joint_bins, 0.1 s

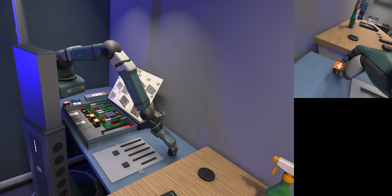R joints 80 66 81 -11 40, 215 -683 897, 42 -15 -90, -35 -94 0, 12, tips 15 27 124, 16 64 125, 7 44 68. Torso joints 766. Base. Camera -586 -1022 1548, 76 51 -40, 58 -81 9

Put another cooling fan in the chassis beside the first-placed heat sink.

127 123 129 141 109 0 128 128 128 128 128 128 128 128 126 128 128 128 128
